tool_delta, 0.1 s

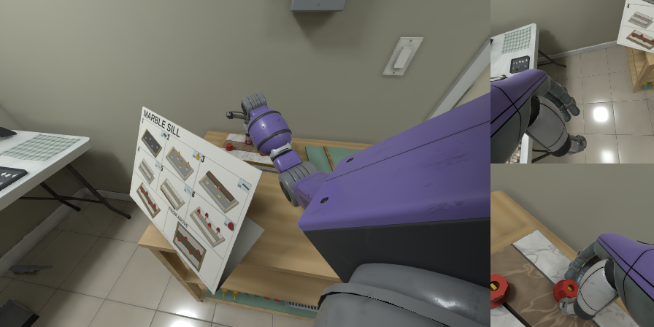R 16 410 634, 0 100 -1, 3 1 100, 26, tips 15 26 124, 23 68 125, 6 66 125, -10 41 57. L -538 24 0, 14 91 -40, 30 -42 -86, 30, tips 15 -24 125, 23 -69 125, 6 -69 125, -10 -40 66. Base. Head -49 41. Camera 458, 0 66 75, 100 0 0

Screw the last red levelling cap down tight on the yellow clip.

R500500499500501446509t500496500i500503500m500504500r500499505 L500500500500500500499t500500500m500500501r500500500 B500500500 E501500
